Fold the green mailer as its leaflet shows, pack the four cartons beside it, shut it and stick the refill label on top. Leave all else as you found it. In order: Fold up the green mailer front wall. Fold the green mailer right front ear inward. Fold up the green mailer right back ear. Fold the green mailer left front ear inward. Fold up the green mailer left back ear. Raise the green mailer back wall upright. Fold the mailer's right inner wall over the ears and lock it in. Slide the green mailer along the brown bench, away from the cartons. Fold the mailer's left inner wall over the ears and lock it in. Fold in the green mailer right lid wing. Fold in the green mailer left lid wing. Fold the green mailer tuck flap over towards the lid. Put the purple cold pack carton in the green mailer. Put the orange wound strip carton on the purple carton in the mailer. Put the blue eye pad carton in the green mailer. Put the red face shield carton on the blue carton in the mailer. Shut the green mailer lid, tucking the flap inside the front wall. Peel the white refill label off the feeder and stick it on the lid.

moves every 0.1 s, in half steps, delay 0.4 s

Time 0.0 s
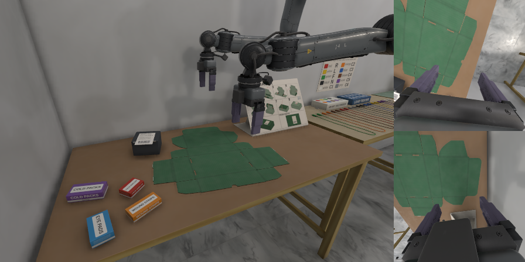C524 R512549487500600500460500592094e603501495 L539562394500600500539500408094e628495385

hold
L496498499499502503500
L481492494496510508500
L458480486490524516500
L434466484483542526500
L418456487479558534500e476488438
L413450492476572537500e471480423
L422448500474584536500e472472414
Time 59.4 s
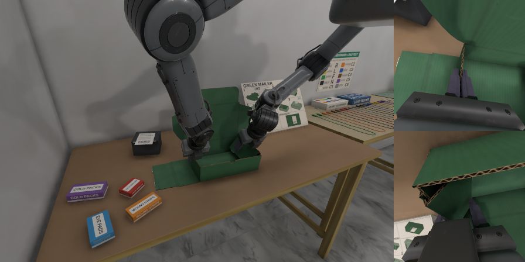C524 R548604433482582555404499471046e619521454 L493607418485583554596500527007e488491333

hold
hold
R499510504
hold
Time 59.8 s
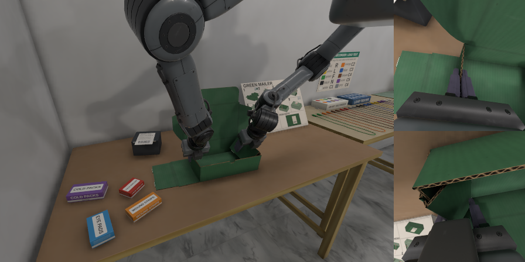C524 R548604433483582555404499471045e619521454 L493607418485583554596500527007e488491333

hold
hold
hold
R499508504501498497490
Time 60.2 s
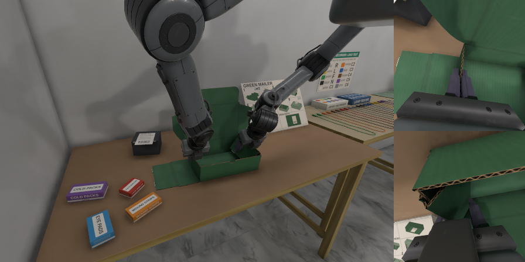C524 R548605433483582555404500471044e619521454 L493607418485583554596500527007e488491333

R502508506501498497490
R507508510501498497490
R513508515503500495500
R514508518501500491490 L506502500
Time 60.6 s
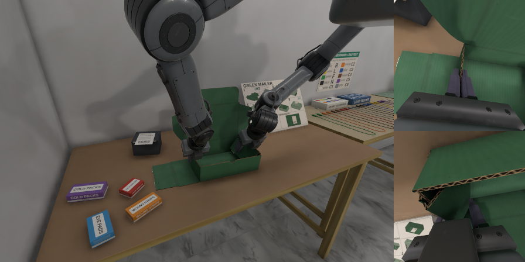C524 R549605433483582555404500471043e619521454 L493607418485583554596500527007e488491333

R514508517503500491490
R512508511504500492490
R509508510503502495490
R509508508503502495490
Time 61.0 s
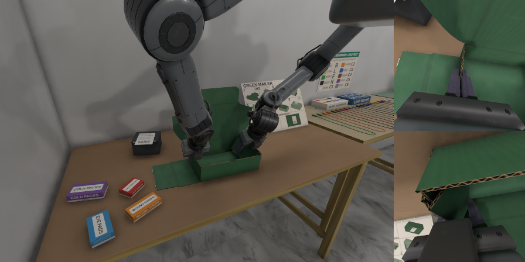C524 R550605434483582555405501470039e619521455 L494607418485583554596500527007e488491333

R507508508502502493490
R506508506502502493490
R504508507503502495490
R504508507503502495490
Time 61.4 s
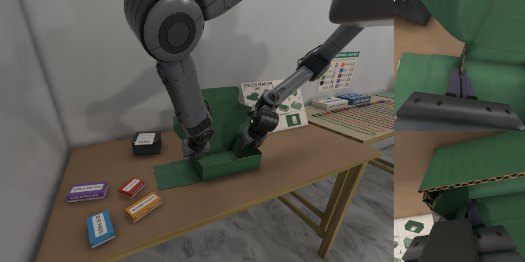C524 R551605435484582555405502469035e620522456 L494607418485583554597500526007e488491333

hold
hold
R502508506503502495490
R502508506
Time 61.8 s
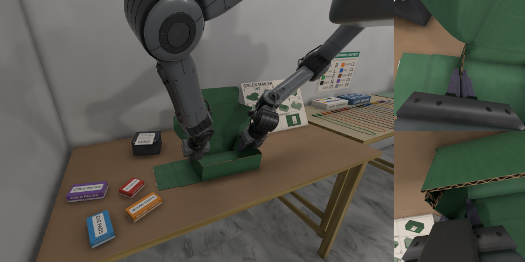C524 R551605435484582555405503469031e621522456 L494607418485583554597500526007e488491333

R502508506501502497490
R500508506501502497490
R499508504503502495490
R499508504503502495490
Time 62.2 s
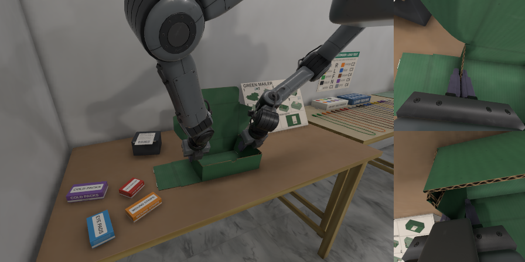C524 R551605436485582555405504469028e621522456 L494607418485583554596500526007e488491333

R497508505503502497490
R497506503501502497490
R495506504501504497490
R497504503503504497490
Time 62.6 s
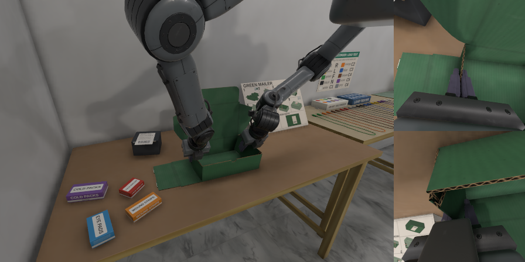C524 R552606436485582555405504469025e621522456 L494607418485583554596500526007e488491333

R497504503503502497491
R496504501501502497492
R496504501501502497493
R494502502501502497493
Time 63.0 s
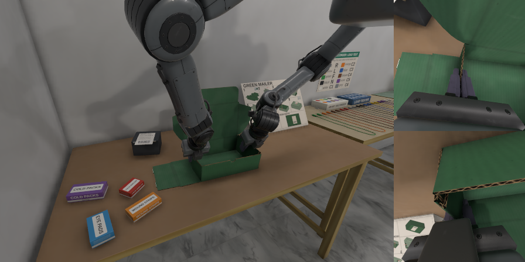C524 R552606436485582555405504469017e621522456 L494607418485583554596500527007e488491332

hold
hold
hold
hold
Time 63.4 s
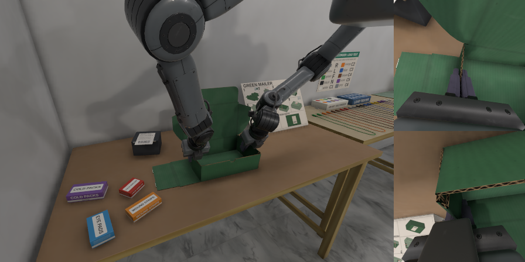C524 R552606436485582555405504469014e621522456 L493607418485582555596500527007e488491332

hold
R494502502504500492500
R492502501506500486500
R492504501507500483500
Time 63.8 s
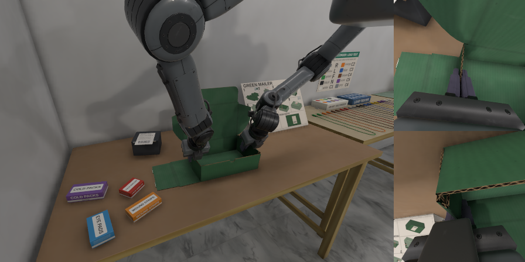C524 R552606436485582555405504469014e621522456 L493607418485582555596500527007e488491332

R494504502506500481500 L508502499498504501504
R496504501507500483500
R497504503505502488492
R496504501504502492492
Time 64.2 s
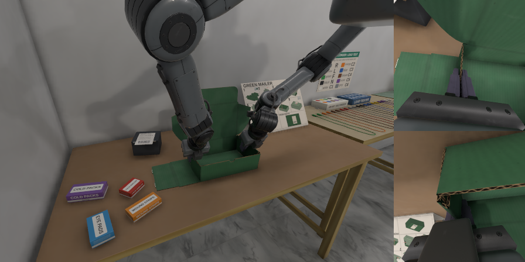C524 R552606436488582556406508468014e620522454 L493607418485582555596500527008e488491332

R496504501502502493492
hold
hold
hold
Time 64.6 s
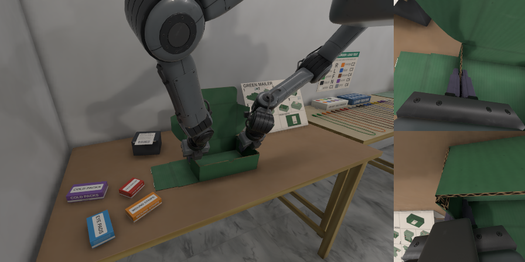C524 R551606436493581558406515468016e618522450 L493607418484582554596500528008e488491333

hold
R497502503501502502500
R497502505497502509500
R498502507497500511500 L508502499
R496502506497500509493
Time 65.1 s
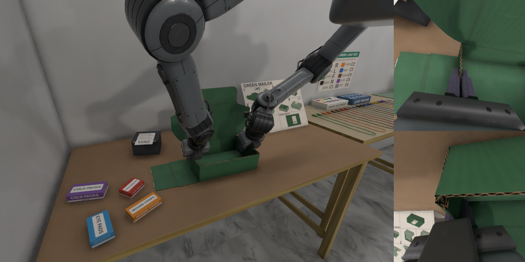C524 R551606436493581558406515468017e618523450 L493607418484583554596500527009e488491333

R497502503499502504493
R497502503500502500493
hold
hold
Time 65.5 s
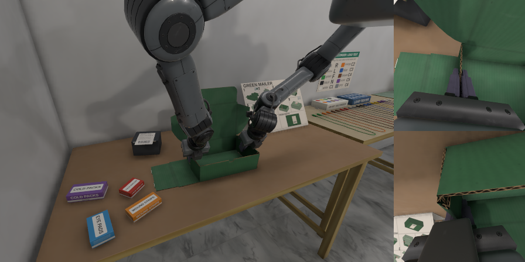C524 R551606436486582556406506467014e620522454 L493607418485583554596500527008e488491333

R499502503
hold
hold
R499504503501502497507
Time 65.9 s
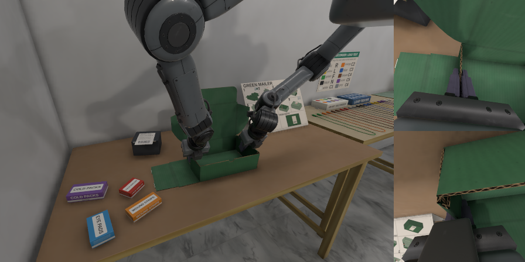C524 R551606436485582555405504468013e620521456 L493607418485583554596500527008e488491333

hold
R499508503
R499510503
R499514503
R499520503
R501526504
R504532507
R506528506501502497507
R507526508
R507526510
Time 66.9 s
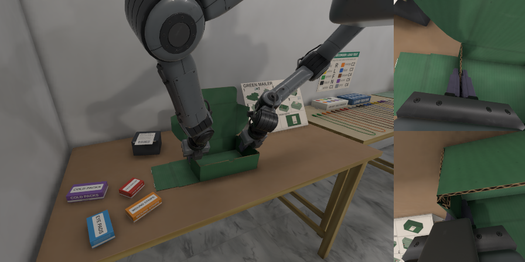C524 R551606436485582555405504468013e620521456 L493607418484583554596500527009e488491333

R508524512511500501500
hold
hold
R508522512
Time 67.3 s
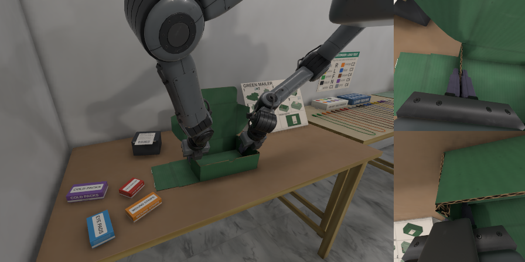C524 R551609436486584552405504468015e620522455 L493607418485583554596500527008e488491333

hold
hold
hold
hold
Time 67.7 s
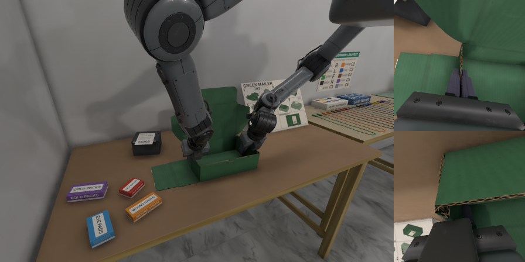C524 R551609436486584552405504468014e621522455 L493607418485583554596500527008e488491333

hold
hold
hold
hold
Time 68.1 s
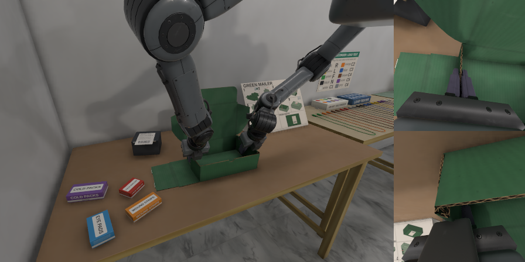C524 R551609436486584552405504468014e621522455 L493607418485583554596500527008e488491333

hold
hold
hold
hold
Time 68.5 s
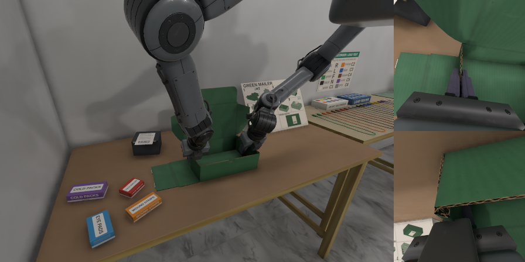C524 R551609436486584552405504468015e621522455 L493607418485583554596500527008e488491333

hold
hold
hold
hold
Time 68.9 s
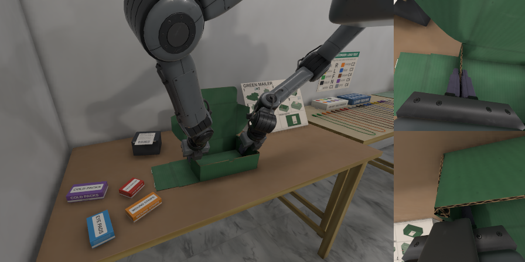C524 R551609436486584552405504468015e621522455 L493607418485583554596500527008e488491333

hold
R504512507512498498490
R501506504513498496500
R499500503513498494500
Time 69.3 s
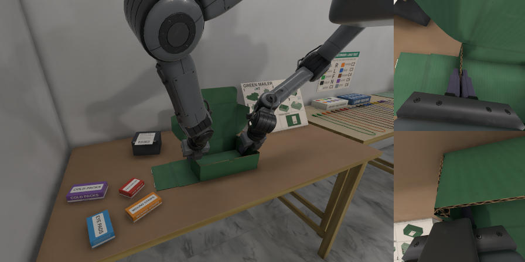C524 R551609436486584552405504468015e620522455 L493607418485583554596500527008e488491333

R496498501513498494500
R496498501513498494500
R494498502
R494498502511500494500
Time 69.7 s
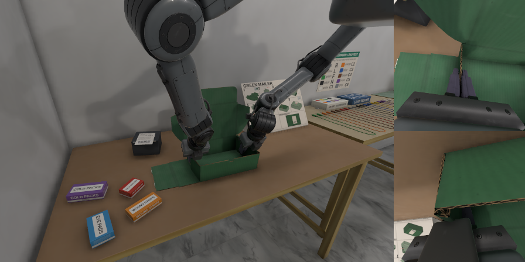C524 R551609436488584553406507468015e620522454 L493607418485583554596500527008e488491333

R496498501
hold
hold
hold
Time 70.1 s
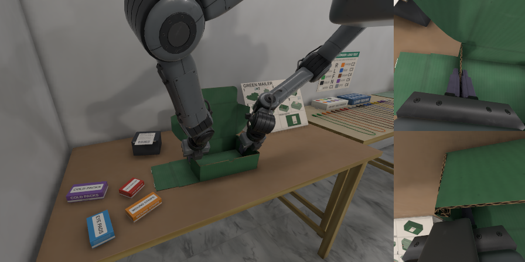C524 R551609436489583554406509467015e619522453 L493607418484582554596500527009e488491332

R497504503510500497506
R499508503
R501512504510500497500
R503514503510500499500
R506518504
R506520506511500501500
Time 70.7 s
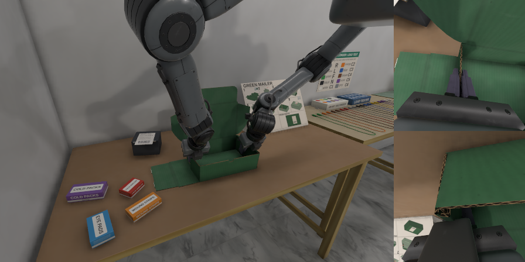C524 R551609436489583554406509468015e619522453 L493607418484582554596500527009e488491332

R508524506
R511526507
R511526507
R511526507
